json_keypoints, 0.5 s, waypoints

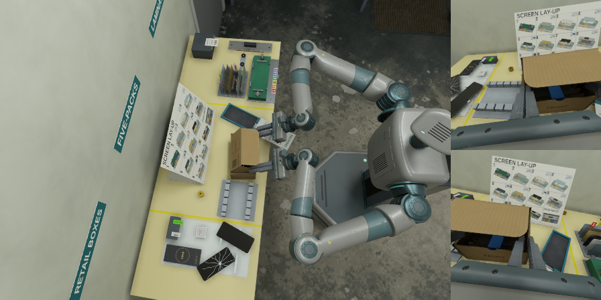R 677 -88 122, 83 2 -55, 2 -100 -1, 13. L 670 85 122, 83 6 -55, 8 -100 1, 2. Base. Camera 673 433 1360, 9 -33 -94, -99 -7 -7
{"right": {"points": [576.8, -90.9, 188.1, 676.4, -71.8, 121.9, 677.0, -104.9, 121.5]}, "left": {"points": [569.6, 78.1, 188.3, 670.5, 74.1, 122.5, 668.8, 96.0, 122.2]}, "base": [0.0, 0.0, 0.000]}

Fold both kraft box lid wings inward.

{"right": {"points": [548.4, -93.8, 203.5, 648.3, -74.9, 137.6, 648.9, -107.9, 137.4]}, "left": {"points": [569.3, 78.3, 186.9, 670.2, 74.9, 121.3, 668.7, 95.3, 121.0]}, "base": [0.1, 0.0, 0.000]}
